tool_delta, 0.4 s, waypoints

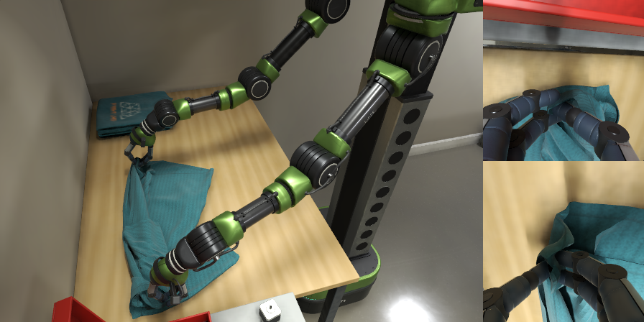R -378 841 1000, -24 97 -7, 94 25 22, 2, tips 0 -20 143, 12 -1 145, -12 -1 145. L -192 842 450, -24 97 -7, -94 -25 -24, 0, tips 0 -4 142, 12 -12 143, -12 -5 146. Base. Camera 1716, 1 64 77, 100 -1 0

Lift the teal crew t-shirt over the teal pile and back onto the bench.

R543457477514499505498t500528485i500478486m500479487 L457554461485500499500t500475481i500513494m500526485 B500500500
